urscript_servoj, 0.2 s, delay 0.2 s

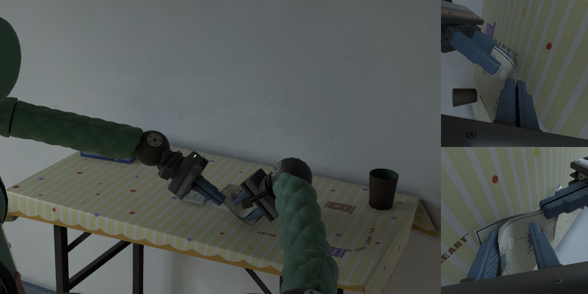R joints 71 -13 -78 64 -83 57 -154, 698 534 58, -24 71 -66, -53 47 71, 37. L joints 108 99 -123 111 134 -29 27, 649 588 63, 66 -56 -49, -37 32 -87, 2. Torso joints 562. Camera 154 -951 839, 29 88 -37, 95 -30 1
servoj([1.2350, -0.2208, -1.3575, 1.1105, -1.4438, 0.9886, -2.6945]) # right
rq_move(169) # right
servoj([1.8764, 1.7247, -2.1462, 1.9418, 2.3368, -0.5028, 0.4754]) # left
rq_move(251) # left
set_torso([0.562])

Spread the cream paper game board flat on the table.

servoj([1.2358, -0.2293, -1.3569, 1.0931, -1.4326, 1.0042, -2.6925]) # right
servoj([1.8733, 1.7194, -2.1456, 1.9372, 2.3326, -0.5079, 0.4779]) # left
rq_move(255) # left
